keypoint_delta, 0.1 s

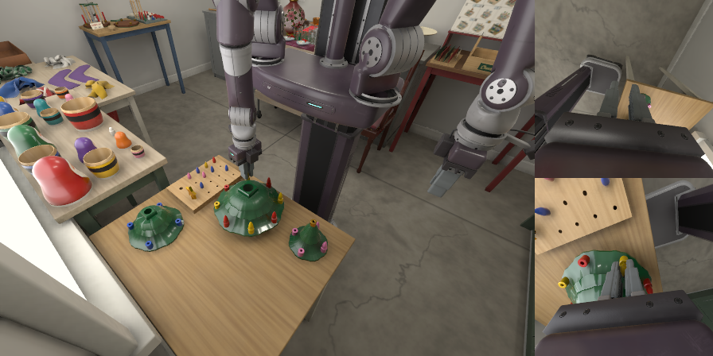R -62 556 585, 0 100 0, 76 0 65, 12. L 382 378 363, -1 100 1, -57 0 -82, 22. Base. Camera 1429, 1 70 71, 100 -1 0

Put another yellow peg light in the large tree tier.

R500506500504499503497499497 L500500500 B500500500
